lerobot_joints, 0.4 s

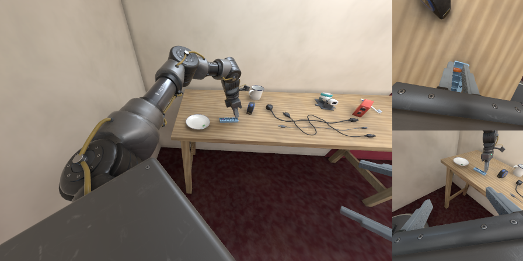R joints 65 42 -37 127 -61 12 -113, 448 -68 215, 6 92 -38, 93 9 36, 110. L joints 107 36 -126 61 -51 26 -92, 706 395 42, 28 -20 -94, -58 -82 0, 18. Torso joints 591. Camera 105 63 493, 49 56 -67, 76 -66 0
{"right_j1.pos": 65.1, "right_j2.pos": 41.5, "right_j3.pos": -37.2, "right_j4.pos": 126.8, "right_j5.pos": -61.2, "right_j6.pos": 12.2, "right_j7.pos": -113.2, "right_grip.pos": 100, "left_j1.pos": 106.5, "left_j2.pos": 35.8, "left_j3.pos": -125.9, "left_j4.pos": 60.6, "left_j5.pos": -51.4, "left_j6.pos": 26.5, "left_j7.pos": -91.5, "left_grip.pos": 17, "t1.pos": 590.8}

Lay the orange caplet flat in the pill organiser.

{"right_j1.pos": 65.0, "right_j2.pos": 41.5, "right_j3.pos": -37.2, "right_j4.pos": 126.8, "right_j5.pos": -61.2, "right_j6.pos": 12.2, "right_j7.pos": -113.3, "right_grip.pos": 100, "left_j1.pos": 105.7, "left_j2.pos": 34.5, "left_j3.pos": -126.5, "left_j4.pos": 59.2, "left_j5.pos": -50.4, "left_j6.pos": 28.3, "left_j7.pos": -94.5, "left_grip.pos": 13, "t1.pos": 590.8}
